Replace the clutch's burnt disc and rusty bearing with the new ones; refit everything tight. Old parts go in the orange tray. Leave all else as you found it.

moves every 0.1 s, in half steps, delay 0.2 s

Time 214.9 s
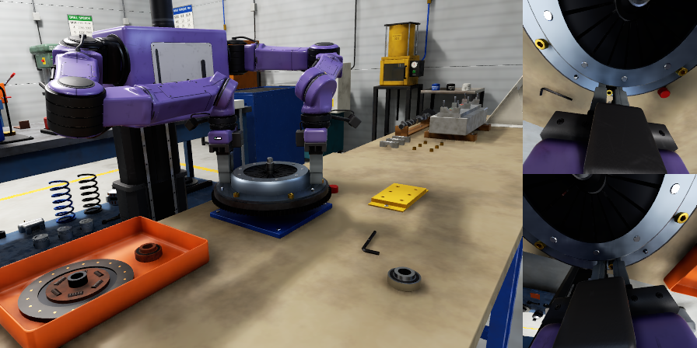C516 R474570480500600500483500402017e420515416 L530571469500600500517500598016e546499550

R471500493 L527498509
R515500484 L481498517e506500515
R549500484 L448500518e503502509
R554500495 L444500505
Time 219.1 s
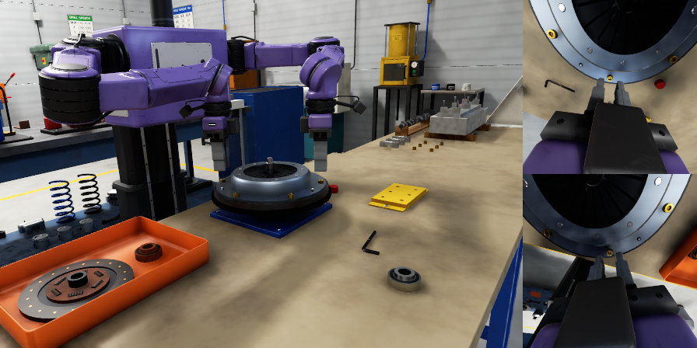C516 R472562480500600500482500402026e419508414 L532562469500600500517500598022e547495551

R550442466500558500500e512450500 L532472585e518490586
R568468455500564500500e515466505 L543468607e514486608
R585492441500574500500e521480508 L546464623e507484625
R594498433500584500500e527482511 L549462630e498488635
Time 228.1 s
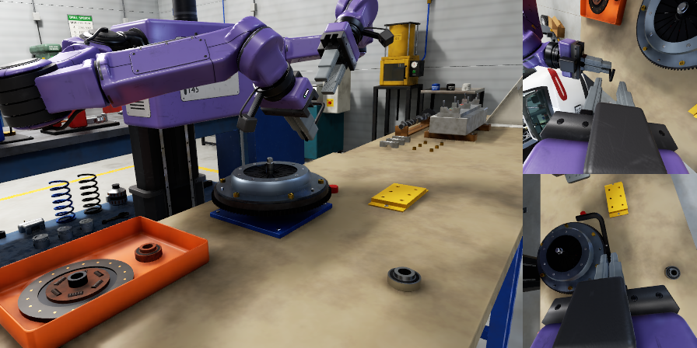C516 R521534434543571556579500439006e415508394 L531513451458571443542571557030e569489563

R500500500
hold
hold
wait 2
R500500502
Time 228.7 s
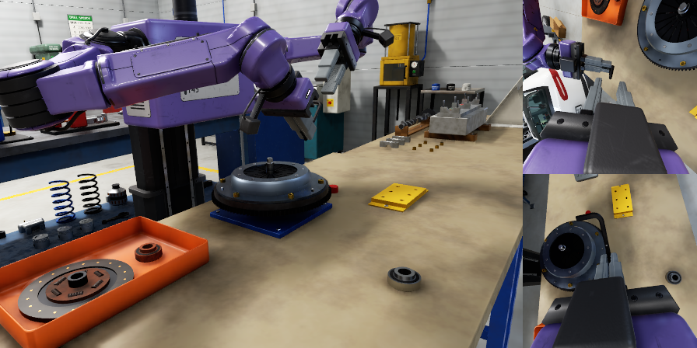C516 R521534434542570557580500441006e415508394 L531513451458570443542571557030e569489564

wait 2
B496500500
B484500500
B468500500
B456500500
B452500500
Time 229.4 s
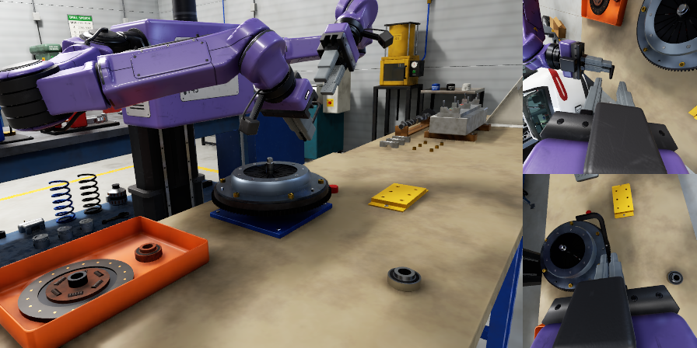C516 R520535435542570558581501441006e414508396 L530514452457570443542571557030e567489565

L493496507 B457500499
B470500499
B487500500
R512508490
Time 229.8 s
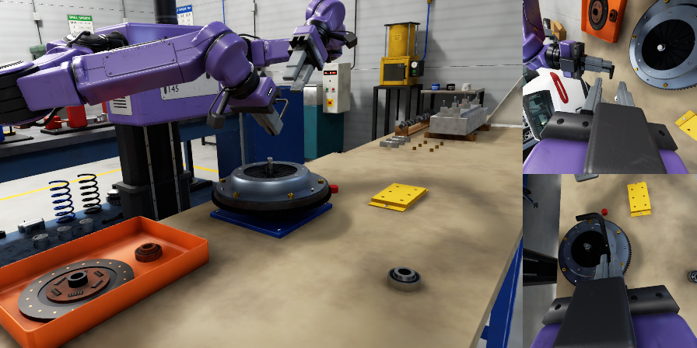C516 R502533451543571557580499441006e397508410 L512512467458570442542571556030e550489580

hold
hold
hold
hold
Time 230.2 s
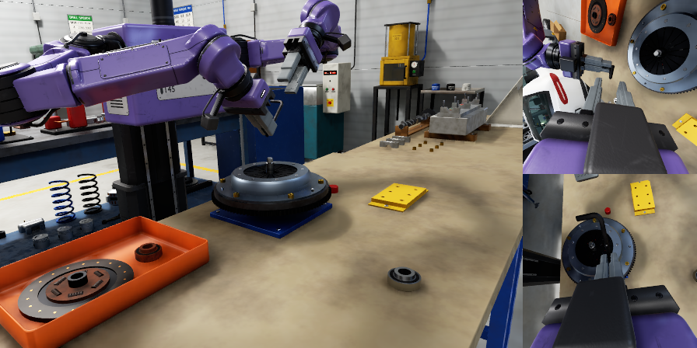C516 R503535450542570557581501441006e397508410 L514514466458570443542571557030e550489580

hold
hold
L499506494
L493510493
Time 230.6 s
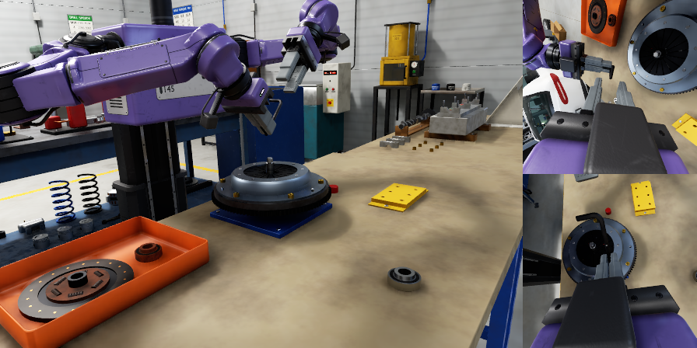C516 R502534451542570557581500441006e397508410 L512513467458570443542571556030e550489580

L486520486
L482530477
L479538470
L477542468
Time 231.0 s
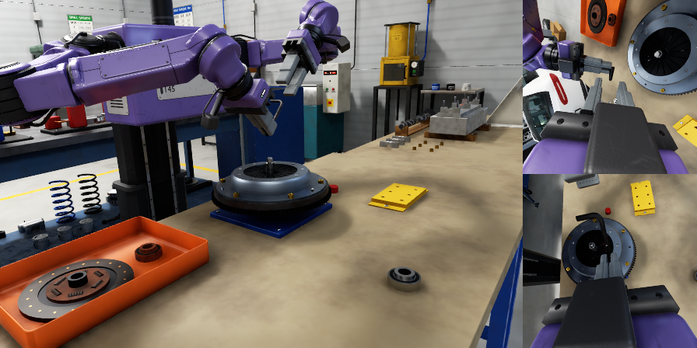C516 R503534451542570557581500441006e397508410 L512515466458570443542571557030e550489579

L478536472
L483528479
L490516488
hold
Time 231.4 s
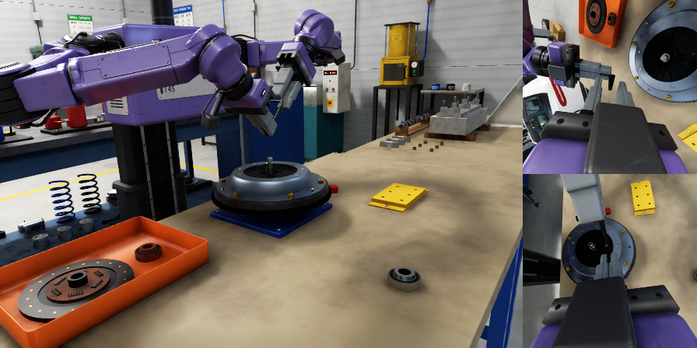C516 R503534450542570557581500441006e397508410 L508522460458571443542571557030e550491573

L500502498502500500500
L500500500502500500470
hold
hold
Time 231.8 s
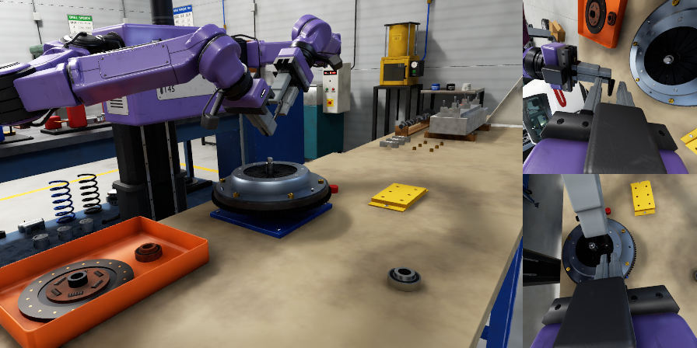C516 R503534451542570557581500441006e397508410 L507524459458571443542571557030e550492571

hold
hold
hold
R500500500500500500521
hold
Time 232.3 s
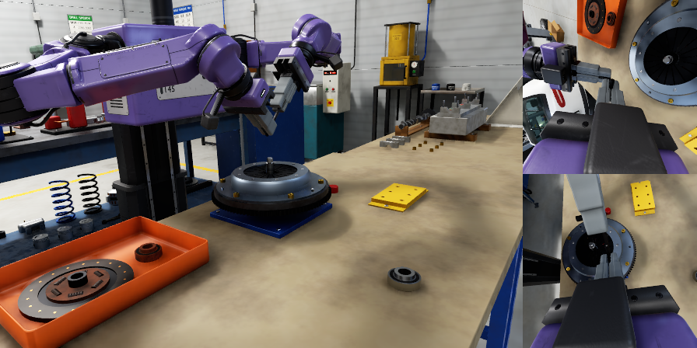C516 R503534451542571557581500441006e397508410 L507524459458571444542570557005e550491571

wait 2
R500498500
R496496497
R489480484
R474458463
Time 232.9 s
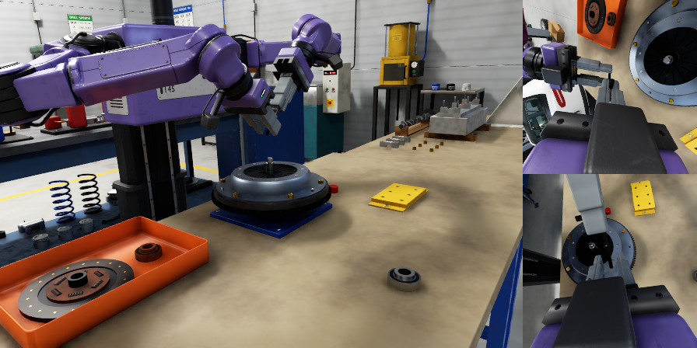C516 R503534450542571557581500441027e397508410 L507524459458571444542571557005e550491571

R458450446502500498500
R445460442505500497500 L500500498500498498500
R431480442507502495500e424490507 L501502494505492495500
R415492437509502493500e408496515 L504506488514486490500
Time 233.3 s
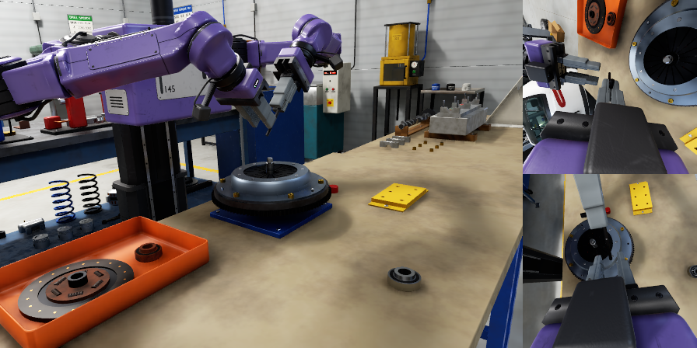C516 R498527444542570557580500441027e390504410 L507524459458571444542571557005e550491571

R402500431511502494500 L507510481525476486500
R395502426512502492500 L508514475534468481500e485446431
R391502423514502490500 L511516471540460478500
R390502421514502490500 L513516472546458479500
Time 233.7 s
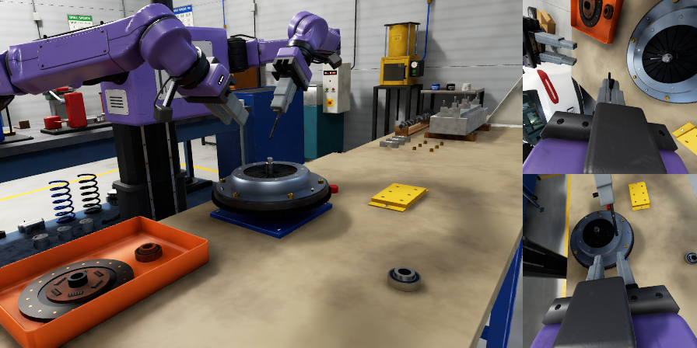C516 R482526432546565561579500439027e372502413 L508526456468579447539562568005e549485564

R395502424512502492500 L515514472548456482500
R402502431512500492500 L513514472549458484500
R420502444509500493500 L511516473549458488500
R442502458507500495500 L508518475548460492500
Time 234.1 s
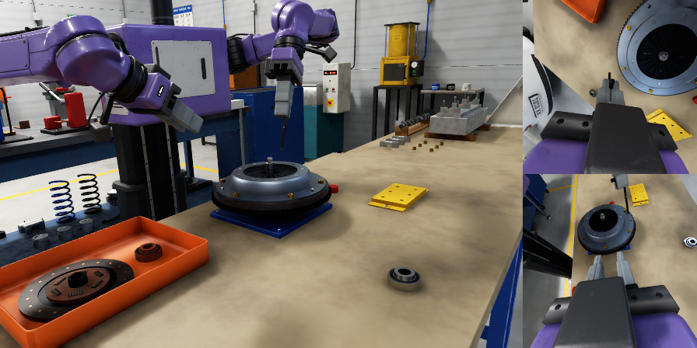C516 R463526418551557564578500438027e358496420 L510529451490594467524535591005e542472546

R465500476 L505526481541464495500e441494415
R486500489502500500500 L503542484531472497500
R496500497 L501560492518482499500
L503572496
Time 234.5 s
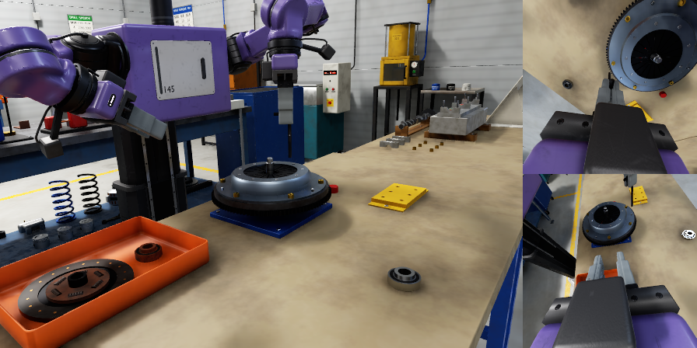C516 R453526411553553566578500438027e355494422 L511533447499600494502506600005e531470530

L502568500502498500500
L502552500
L500532500500500500500
hold
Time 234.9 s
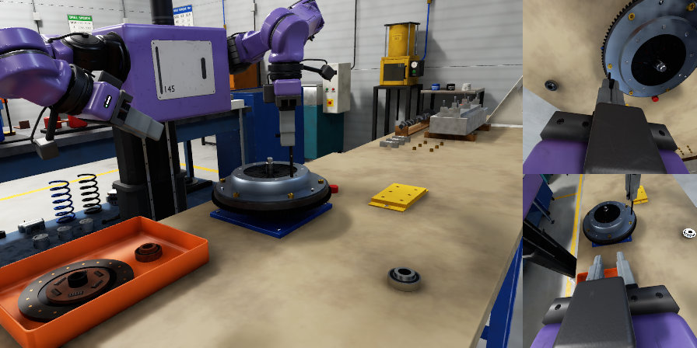C516 R453526411553553567578500438027e355494422 L512545446500600500497500600005e529475527

hold
hold
L498504500
L498510500
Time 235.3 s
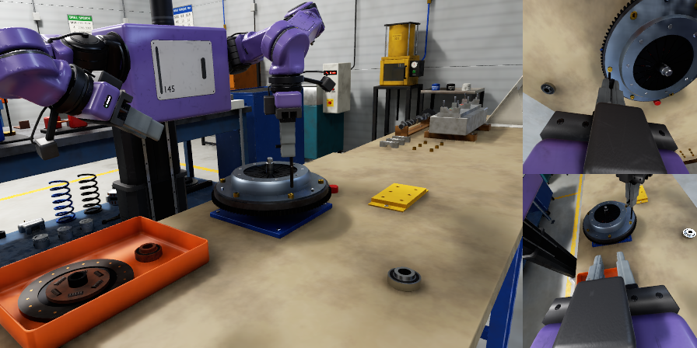C516 R453526411553553567578500438027e355494422 L511548446500600500496500600005e529476526

L496516499
L496518499
L496516499
L498512500e502514498
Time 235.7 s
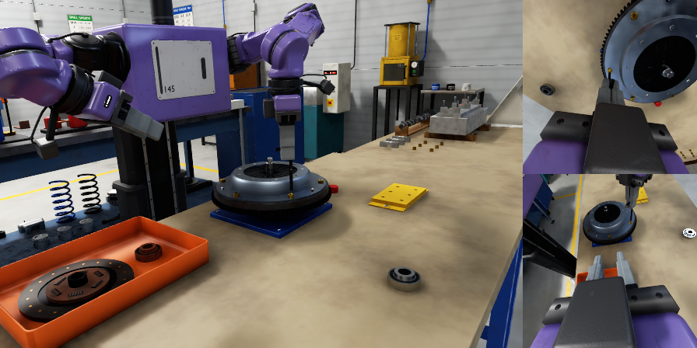C516 R453526411553553567578500438027e355494422 L511550446500600500497500600005e529477526

L500508500
L502508500
L502508500
L502510500
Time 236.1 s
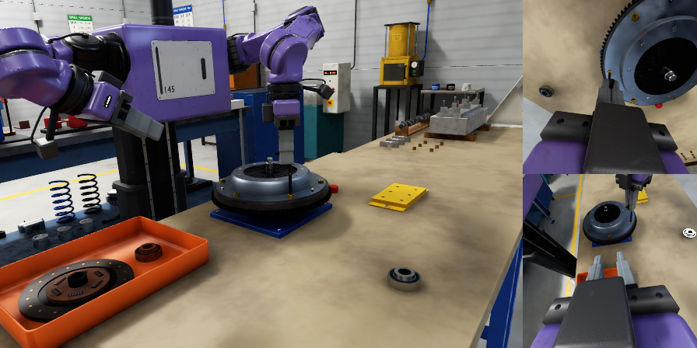C516 R453526411553553567578500438027e355494422 L511551446500600500497500600005e529478525

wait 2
L502504500
L502498500
L502500500
L500502500
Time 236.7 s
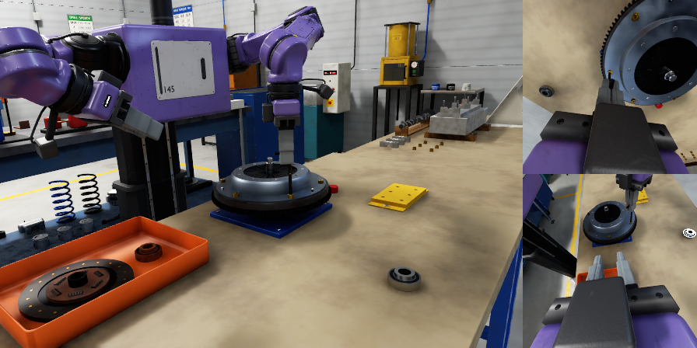C516 R452526411553553566578500438027e355494422 L511551446500600500497500600005e530478526

L498504502
L496504501
L498504500
L501504496
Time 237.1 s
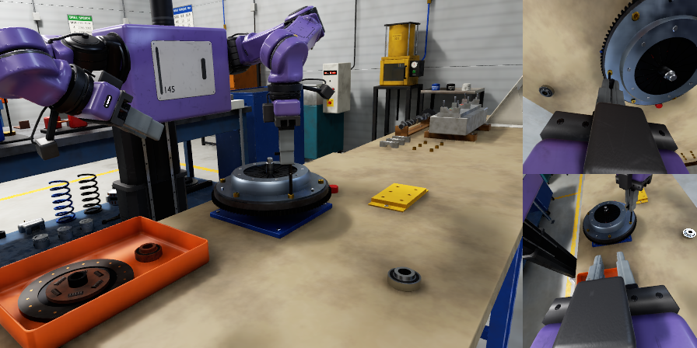C516 R453526411553553567578500438027e355494422 L511551446500600500496500600005e529478526

L503504496
L504504499
L504504503
L503506505
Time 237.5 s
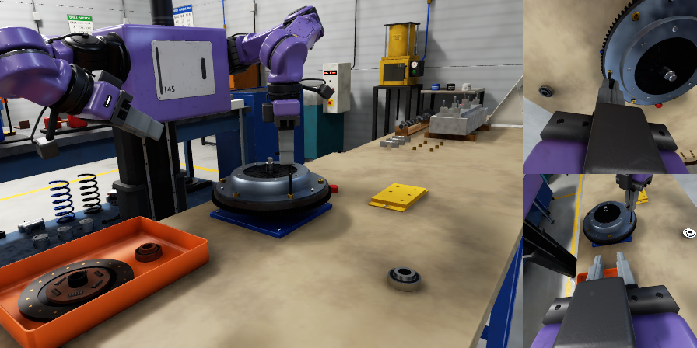C516 R453526411553553567578500438027e355494422 L511551445500600500496500600005e529478525

L501506506
L499506506
L497506504
L496506499
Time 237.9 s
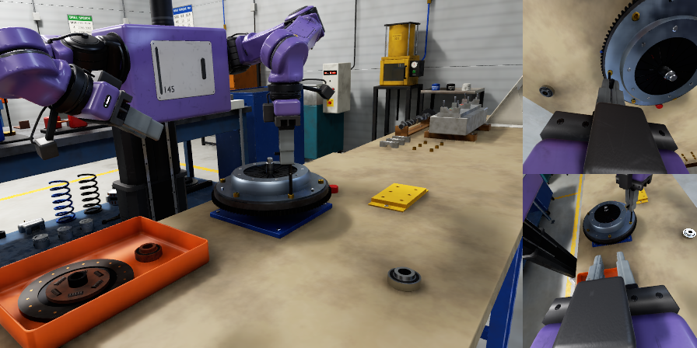C516 R453526411553553567578500438027e355494422 L511551446500600499497501600005e530478526

L498508500
L500510500
R500500500
L502510500
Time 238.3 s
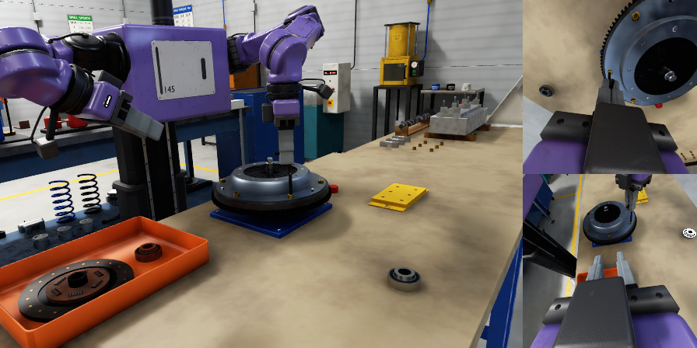C516 R453526411553553567578500438027e355494422 L511551446500600500496500600005e529478525

hold
hold
L500500500
L500490500
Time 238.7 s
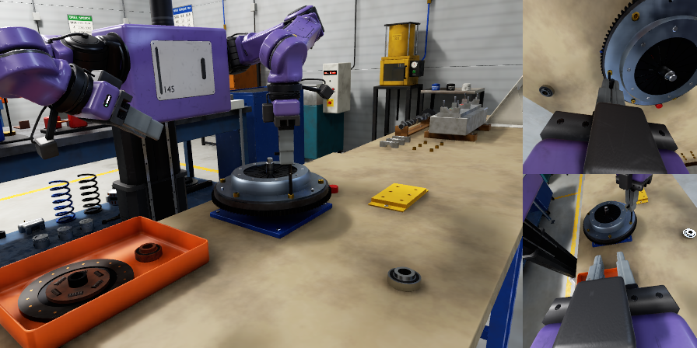C516 R452526411553553566578500438027e355494422 L511551446500600500496500600005e529478525

L500482500
L500474502
L500480502
hold
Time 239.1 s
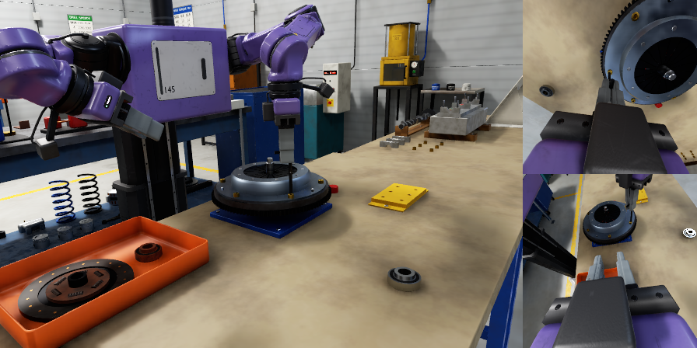C516 R453526411553553567578500438027e355494422 L511550445500600500497500600005e529476526

hold
hold
L500506500
L500512502
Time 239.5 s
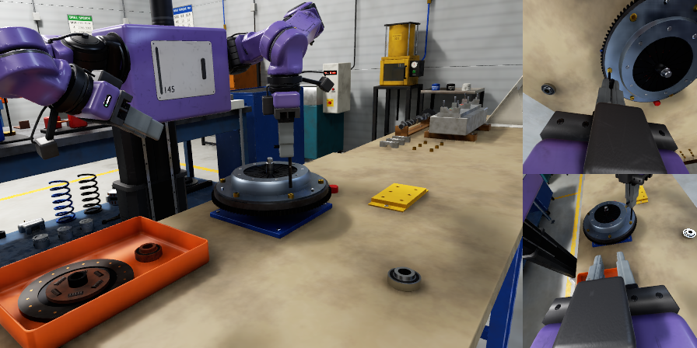C516 R453526411553553567578500438027e355494422 L511548446500600500497500600005e529476526

L500516502
L502518502
L500516500
L500512500
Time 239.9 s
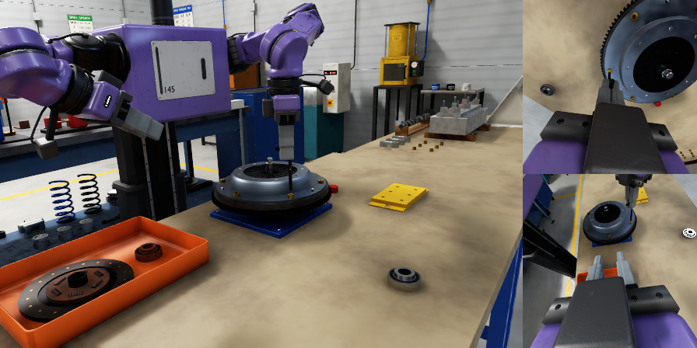C516 R453526411553553567578500438027e355494422 L511550446500600500497500600005e529477526

L498508500
L496504499e502510498
L498502498
L501500496
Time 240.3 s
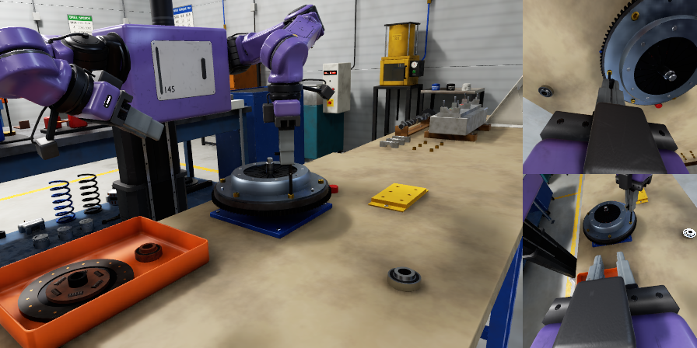C516 R453526411553553567578500438027e355494422 L511552446500600500497500600005e529478525

L503500496
L504500499500500502500
L504500503
L503502505
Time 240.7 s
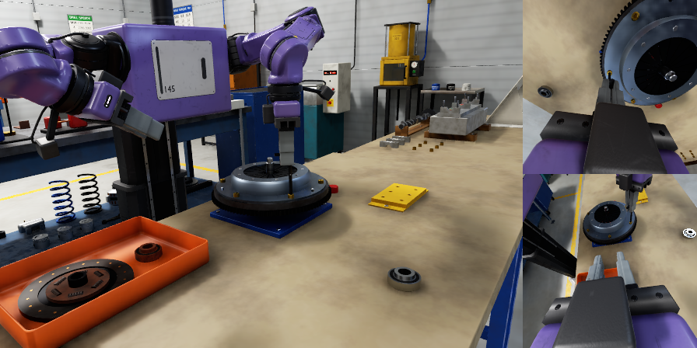C516 R453526411553553567578500438027e355494422 L511552446500600501497499600005e529479525

L501502504
L497500504
L496500501
L496500499
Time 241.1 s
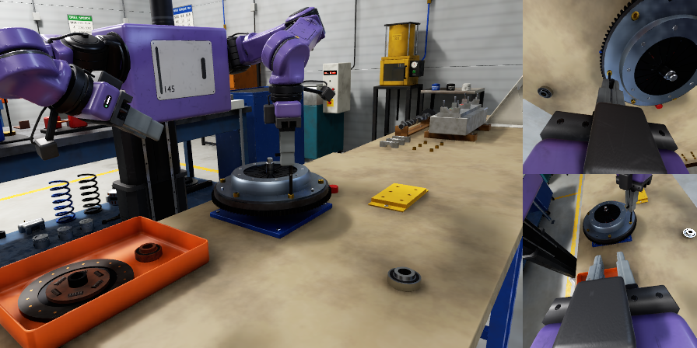C516 R453526411553553567578500438027e355494422 L511552446499600500497500600005e530479526

L498502500
L500504500
hold
hold
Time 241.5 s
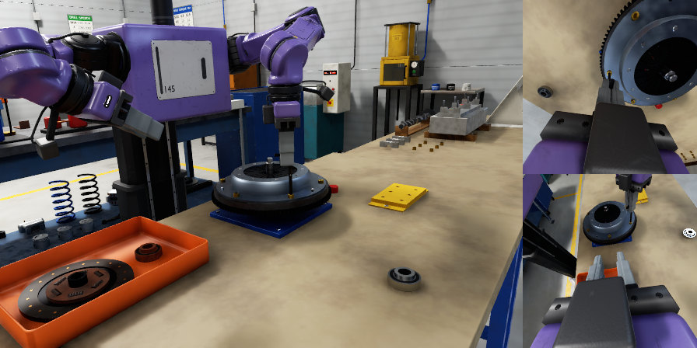C516 R453526411553553567578500438027e355494422 L511552446500600501497499600005e530478525

hold
hold
L500502500500514500500
L500502502500530500500
L502502502500542500500
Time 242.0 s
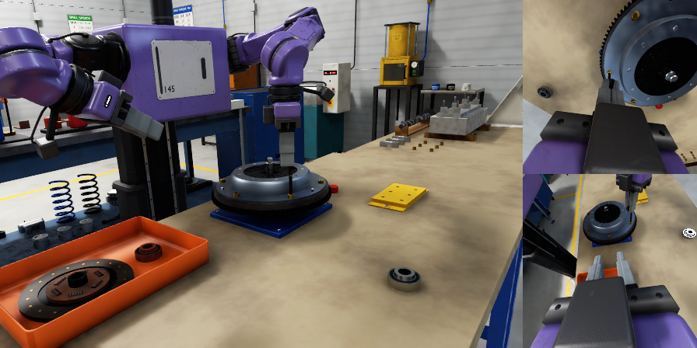C516 R453526411553553567578500438027e355494422 L511553446499600500497500600005e530479525

L502500502500544500500
L502500502500546500500
L502500502500546500500e508518503
L502500502500546500500
